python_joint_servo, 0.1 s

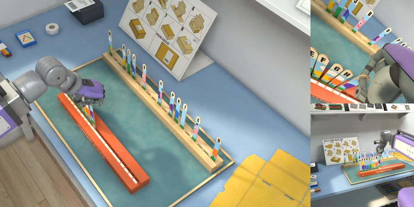R joints -19 101 17 -8 -69 10, 608 182 155, -5 -4 -100, 99 15 -6, 0, tips 17 40 103, 20 51 102, 7 32 71, -8 28 65, -17 31 57. Torso joints 523. Base. Camera 464 -601 1101, 27 58 -77, 92 -38 4
arm.servo_j([-0.329, 1.771, 0.017, -0.135, -1.198, 0.180])
arm.gripper.move(0.000)
arm.move_thumb(0.017, 0.040, 0.103)
arm.move_index(0.020, 0.051, 0.102)
arm.move_middle(0.007, 0.032, 0.071)
arm.move_ring(-0.008, 0.028, 0.065)
arm.move_little(-0.017, 0.031, 0.057)
torso.move(0.523)
base.move(0.000, 0.000, 0.000)

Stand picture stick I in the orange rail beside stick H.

arm.servo_j([-0.328, 1.760, 0.016, -0.135, -1.185, 0.181])
arm.move_thumb(0.020, 0.055, 0.092)
arm.move_index(0.023, 0.038, 0.091)
arm.move_ring(-0.008, 0.028, 0.064)
arm.move_little(-0.016, 0.030, 0.058)
